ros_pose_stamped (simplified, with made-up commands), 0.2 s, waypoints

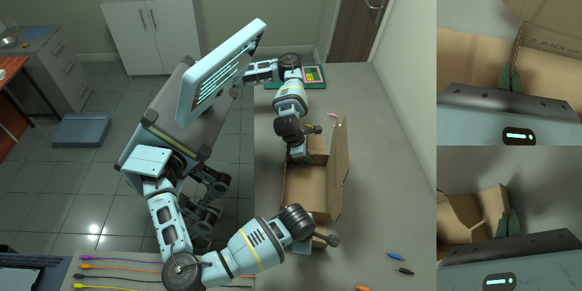R 583 -269 50, 24 20 -95, 10 -98 -18, 2. L 550 67 30, 51 5 -86, 9 -100 0, 2. Base. Camera 503 -645 927, -28 59 -76, 94 33 -9
right_pose: {position: {x: 0.5831, y: -0.2685, z: 0.0503}, orientation: {x: -0.987, y: -0.038, z: -0.125, w: 0.095}}
right_gripper: {position: 0.0018}
left_pose: {position: {x: 0.5496, y: 0.0668, z: 0.0301}, orientation: {x: -0.963, y: -0.043, z: -0.264, w: 0.012}}
left_gripper: {position: 0.0021}
base: {forward: 0.0000, left: 0.0000, turn_left: 0.000}

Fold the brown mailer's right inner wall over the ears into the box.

right_pose: {position: {x: 0.5849, y: -0.2682, z: 0.0515}, orientation: {x: -0.987, y: -0.041, z: -0.125, w: 0.091}}
right_gripper: {position: 0.0000}
left_pose: {position: {x: 0.5535, y: 0.0684, z: 0.0168}, orientation: {x: -0.957, y: -0.045, z: -0.287, w: 0.017}}
left_gripper: {position: 0.0001}
base: {forward: -0.0001, left: 0.0000, turn_left: 0.000}
